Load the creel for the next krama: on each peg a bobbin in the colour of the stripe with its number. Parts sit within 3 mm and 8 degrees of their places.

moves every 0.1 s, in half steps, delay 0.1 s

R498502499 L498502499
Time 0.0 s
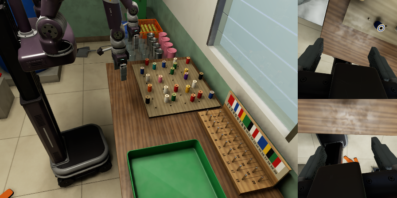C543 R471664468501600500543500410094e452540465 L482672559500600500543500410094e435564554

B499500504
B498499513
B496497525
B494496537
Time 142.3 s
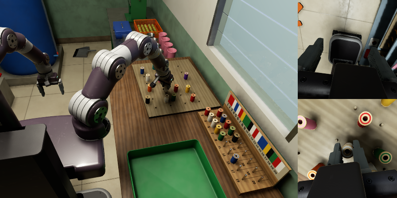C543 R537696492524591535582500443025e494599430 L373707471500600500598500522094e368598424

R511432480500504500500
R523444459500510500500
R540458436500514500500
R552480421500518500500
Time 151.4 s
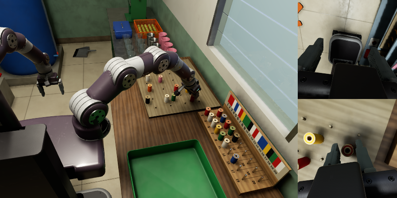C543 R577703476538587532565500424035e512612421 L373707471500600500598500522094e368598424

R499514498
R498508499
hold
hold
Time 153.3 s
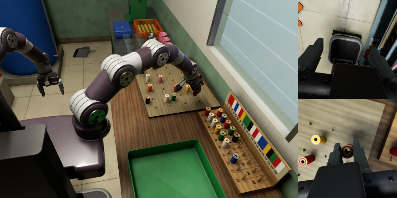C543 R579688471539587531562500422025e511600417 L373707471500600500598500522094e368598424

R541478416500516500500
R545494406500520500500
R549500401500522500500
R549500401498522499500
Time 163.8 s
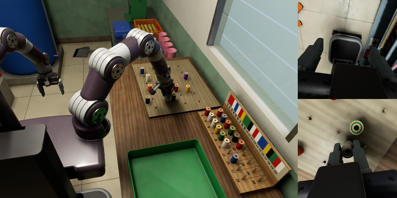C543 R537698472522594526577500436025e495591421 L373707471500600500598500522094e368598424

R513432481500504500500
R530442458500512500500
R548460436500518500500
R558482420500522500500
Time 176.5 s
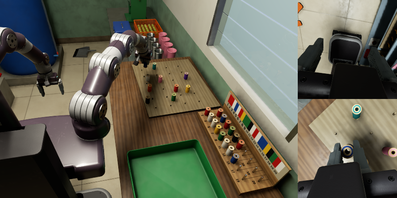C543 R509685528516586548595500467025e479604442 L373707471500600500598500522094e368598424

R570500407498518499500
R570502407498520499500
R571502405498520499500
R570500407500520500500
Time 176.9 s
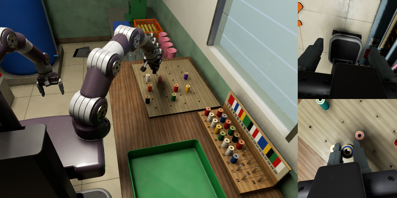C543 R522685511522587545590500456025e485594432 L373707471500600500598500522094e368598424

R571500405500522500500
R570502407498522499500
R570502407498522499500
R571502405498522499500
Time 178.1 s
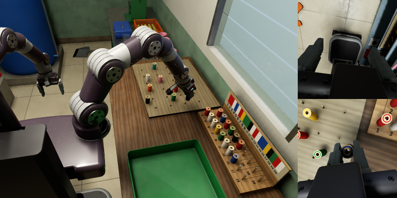C543 R568685451541587529557501418025e505586406 L373707471500600500598500522094e368598424

R571502405498524499500
R573502403500526500500
R573502401500526500500
R573500403499524498500
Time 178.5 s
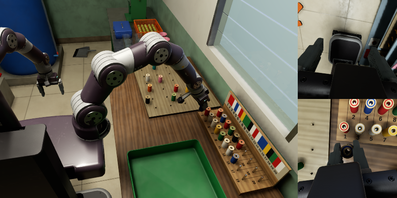C543 R585685429545587520540501408025e512588397 L373707471500600500598500522094e368598424

R571502403498522499500
R571500405500522500500
R569500404500522500500
R571500405499522498500
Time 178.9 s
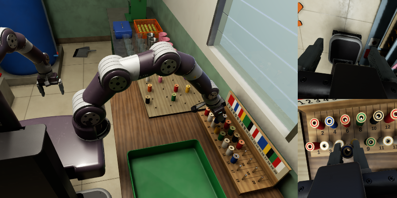C543 R600685409548587513524501403025e519593389 L373707471500600500598500522094e368598424

R571502405499520498500
R568504408499520498500
R564510413498518499500
R556516422500514500500
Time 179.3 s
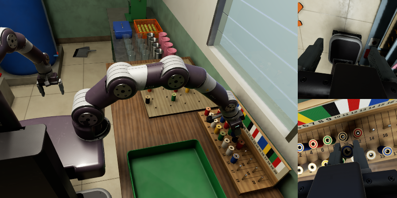C543 R613685392549587506512500401025e526602381 L373707471500600500598500522094e368598424

R543516439501512498500
R530510458499508498500
R514504479499504498500
R504502493
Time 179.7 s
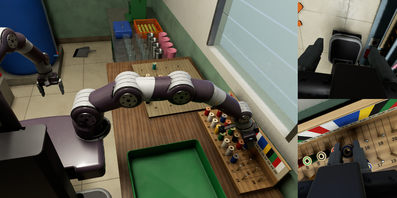C543 R622688381550587502505500400025e530610376 L373707471500600500598500522094e368598424

hold
hold
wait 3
R498500501
hold
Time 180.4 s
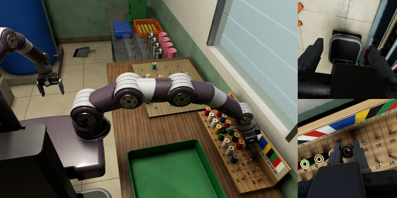C543 R622688381550587502504500400025e530610376 L373707471500600500598500522094e368598424

hold
hold
R499506498
R499514498
R499516498
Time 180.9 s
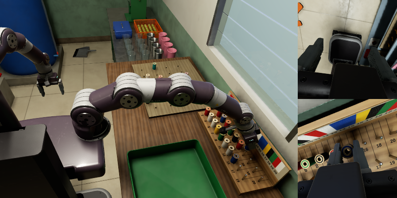C543 R622689381550587502504500400025e530611376 L373707471500600500598500522094e368598424

R498516499
R496518499
R498520499
R498526499
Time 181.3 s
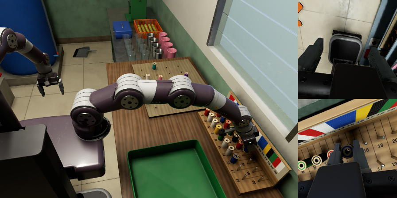C543 R622693381550587502504500400025e531613376 L373707471500600500598500522094e368598424

R498530499
R498534499
R498528499500500500500
R498522499
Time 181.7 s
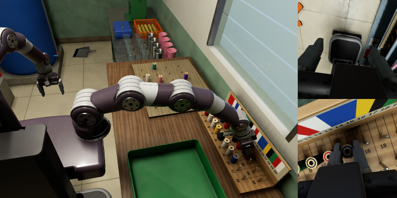C543 R622700381550587502504500400025e532618377 L373707471500600500598500522094e368598424

R498514499
hold
R498502499
hold
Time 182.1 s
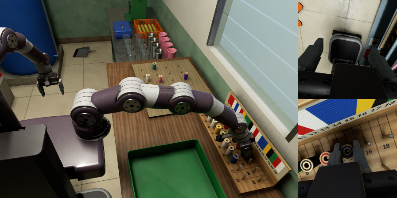C543 R622702381550587502504500400025e532619377 L373707471500600500598500522094e368598424

hold
R498500499500500500505
hold
hold
hold
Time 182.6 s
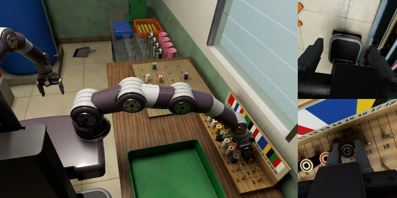C543 R622702381550587502504500400030e532620377 L373707471500600500598500522094e368598424

R499498498
R499490498
R498478499
R498464499
R496454501
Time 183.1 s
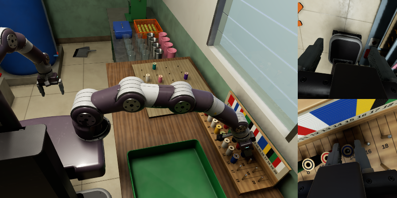C543 R622697381550587502504500400030e532616377 L373707471500600500598500522094e368598424

R490454514500498500500
R483460535500494500505
R471476565500488500500
R461490585500484500500
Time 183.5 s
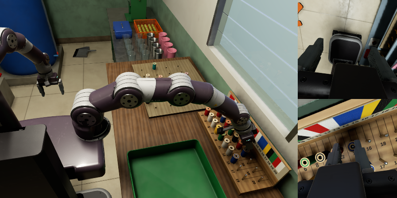C543 R619689386550587503507500400035e529607380 L373707471500600500598500522094e368598424

R458496598499482502500
R455498602499480502500
R455500602502480501500
R455502600502480501500
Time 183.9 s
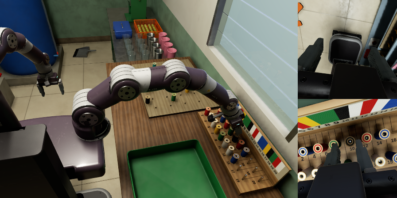C543 R609689410549587511523499403035e524602390 L373707471500600500598500522094e368598424

R453502601502478501500
R455500602502478501500
R455500600500480500500
R455500600500480500500
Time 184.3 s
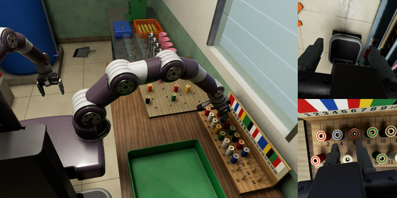C543 R601689430547587518536500407035e520600400 L373707471500600500598500522094e368598424

R455500600502478501500
R455500600502478501500
R455500602502480501500
R455500600500480500500
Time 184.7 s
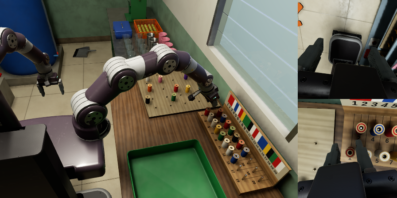C543 R590689454543587525551500414035e516601410 L373707471500600500598500522094e368598424

R453502599500480500500
R456504598502480501500
R456514596502480501500
R457524594502482501500
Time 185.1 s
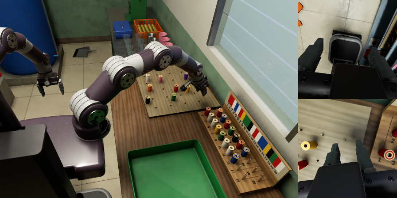C543 R581689474539587530562500422035e512606420 L373707471500600500598500522094e368598424

R460526591502482501500
R463522579502484501500
R472514559502488499500
R482506539502492499500
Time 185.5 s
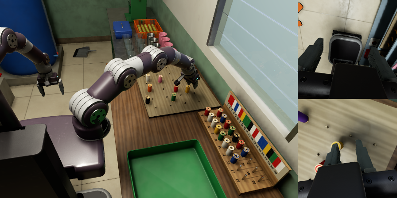C543 R573695492535587535571500430035e509616428 L373707471500600500598500522094e368598424

R491502520
hold
hold
hold
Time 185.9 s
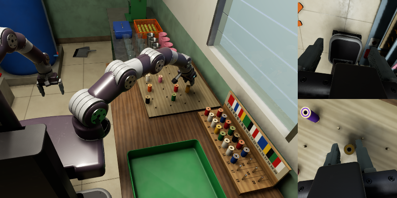C543 R571695496534587536573500431035e508617429 L373707471500600500598500522094e368598424

hold
hold
R499498496
hold
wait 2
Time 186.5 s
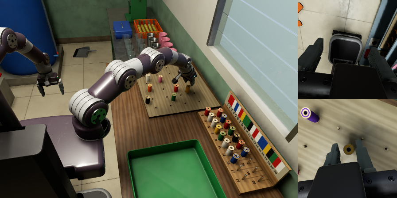C543 R572695496534587537573500431035e508617429 L373707471500600500598500522094e368598424

R499512498
R499524498
R499534498
R499538498
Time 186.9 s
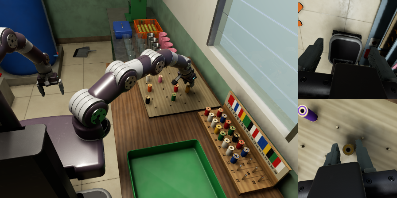C543 R572699496534587537573500431035e509620429 L373707471500600500598500522094e368598424

R497534497
R499524498
R499514498
R499508498
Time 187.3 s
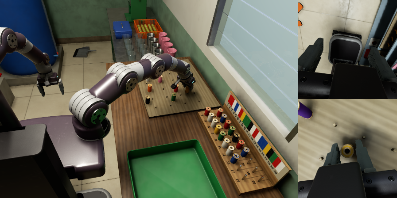C543 R571705496534587537573500431035e509625430 L373707471500600500598500522094e368598424

hold
hold
R499500498500500500487
R499500498
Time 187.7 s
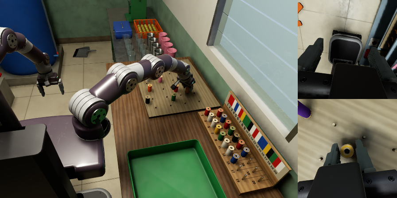C543 R571706496534587536573500431025e509625430 L373707471500600500598500522094e368598424

hold
hold
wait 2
R499488498
R499476498
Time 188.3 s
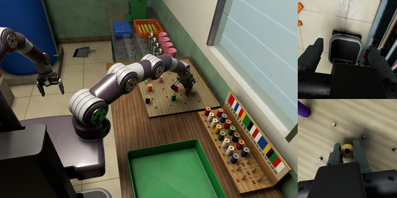C543 R571705496534587537573500431025e509624430 L373707471500600500598500522094e368598424

R499462498
R499450496
R503438488500502500500
R508432477500504500500
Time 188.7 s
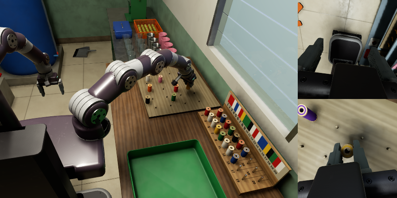C543 R572694495535586537572500431025e508616428 L373707471500600500598500522094e368598424

R519440451500508500500
R528458427499512502500
R537480408498516501500
R542494397498518499500
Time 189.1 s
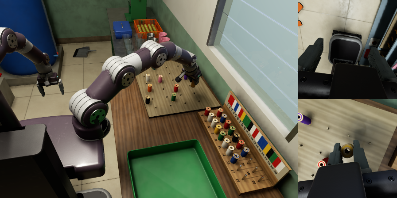C543 R579685478538587533565500424025e510604421 L373707471500600500598500522094e368598424

R543500393500520500500
R543500393500520500500
R543502393498520499500
R543502393498520499500
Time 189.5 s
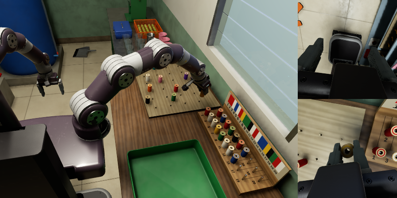C543 R588685456542587527554500416025e514599411 L373707471500600500598500522094e368598424

R541502393498520499500
R543500393498520499500
R543498393500520500500
R540502395500520500500
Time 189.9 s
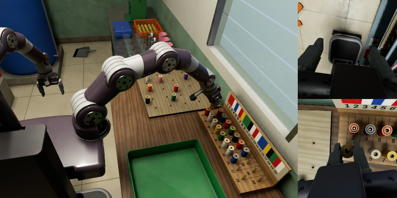C543 R598685433545587521541500409025e518597401 L373707471500600500598500522094e368598424

R542502395498520499500
R542500395498520499500
R542500395500520500500
R543500393501520498500
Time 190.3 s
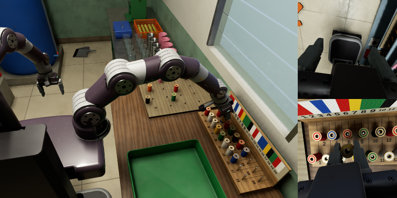C543 R606685414547587514529500404025e522598390 L373707471500600500598500522094e368598424

R542500395499520498500
R540500395498520499500
R540500397500520500500
R542502395500518500500
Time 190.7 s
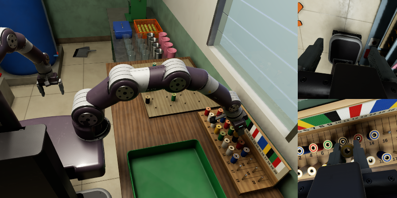C543 R616685388549587506512500401025e526602380 L373707471500600500598500522094e368598424

R538510402500516500500
R533516416499516498500
R525514436499512498500
R518508457501508498500
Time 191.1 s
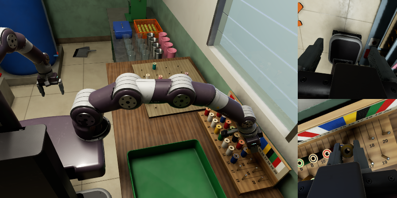C543 R623687373550587502503500400025e531610372 L373707471500600500598500522094e368598424

R508504477
hold
hold
hold
hold
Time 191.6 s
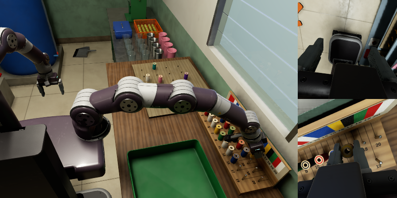C543 R624688370550587501502500400025e531612371 L373707471500600500598500522094e368598424

hold
R498500501
hold
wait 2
R498510499498500499500
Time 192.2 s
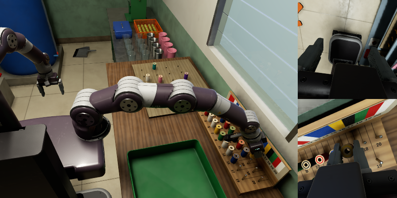C543 R624688371550587501502500400025e531612371 L373707471500600500598500522094e368598424

R499516498
R498518499
R498516499
R498518499
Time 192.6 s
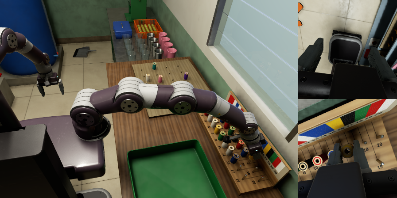C543 R624692371550587500502499400025e532614371 L373707471500600500598500522094e368598424

R499520498
R496528499
R498530499
R498532499
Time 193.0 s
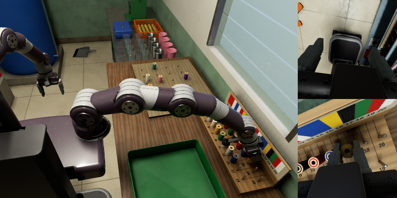C543 R624697371550587500502499400025e532618371 L373707471500600500598500522094e368598424

R498528499
R498522499
R498514499
R498506499
